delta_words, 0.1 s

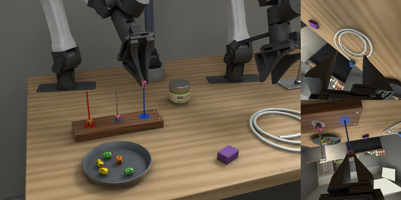R -22 347 809, 37 58 -73, 89 -1 45, 15. L 329 367 865, 4 84 -53, 68 37 63, 75. Camera 1277, 0 45 89, 100 1 0

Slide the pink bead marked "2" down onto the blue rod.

R down 20 tipaway 0 close 4 L right 0
